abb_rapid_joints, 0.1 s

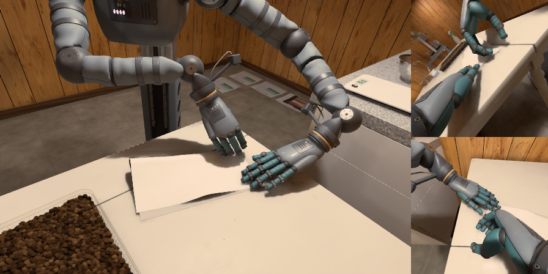R joints 51 -16 -97 87 -151 63 -86, 222 293 787, -37 36 -86, 87 47 -18, 34, tips 15 22 125, 22 71 126, 4 72 125, -12 67 120, -28 75 109. L joints -20 61 8 69 120 -72 -107, 296 403 725, 13 -17 -98, -43 88 -20, 32, tips 55 -104 75, 26 -145 95, 5 -156 99, -18 -145 97, -40 -124 85. Torso joints 685. Camera 771 253 1192, -80 -6 -60, -12 99 6
T_ROB_R: MoveAbsJ [51.3,-16.4,-96.9,86.6,-151.1,62.7,-86.0], vmax, fine, tool0;
T_ROB_R: g_MoveTo 34.3;
T_ROB_R: Set_thumb [15.3,22.3,124.6];
T_ROB_R: Set_index [21.5,71.2,125.7];
T_ROB_R: Set_middle [4.1,71.9,125.0];
T_ROB_R: Set_ring [-12.0,67.0,120.3];
T_ROB_R: Set_little [-27.7,74.5,109.4];
T_ROB_L: MoveAbsJ [-20.3,60.7,8.3,69.1,120.0,-72.3,-107.1], vmax, fine, tool0;
T_ROB_L: g_MoveTo 31.8;
T_ROB_L: Set_thumb [55.3,-104.0,74.5];
T_ROB_L: Set_index [26.2,-145.1,95.0];
T_ROB_L: Set_middle [4.5,-156.4,98.6];
T_ROB_L: Set_ring [-18.1,-145.1,96.9];
T_ROB_L: Set_little [-39.5,-123.5,84.8];
Set_torso [685.1];

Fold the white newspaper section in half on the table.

T_ROB_R: MoveAbsJ [50.7,-15.9,-97.2,85.5,-150.1,61.2,-86.6], vmax, fine, tool0;
T_ROB_R: Set_thumb [15.2,22.2,124.6];
T_ROB_R: Set_middle [4.1,72.5,125.1];
T_ROB_R: Set_ring [-16.0,86.5,124.3];
T_ROB_R: Set_little [-29.2,77.5,108.8];
T_ROB_L: MoveAbsJ [-20.8,61.3,7.9,70.1,118.8,-71.1,-106.0], vmax, fine, tool0;
T_ROB_L: g_MoveTo 16.4;
T_ROB_L: Set_thumb [55.3,-104.0,74.6];
T_ROB_L: Set_index [27.1,-140.4,100.0];
T_ROB_L: Set_middle [3.4,-147.8,107.3];
T_ROB_L: Set_ring [-17.2,-144.0,98.3];
T_ROB_L: Set_little [-39.7,-124.5,84.0];
Set_torso [683.9];
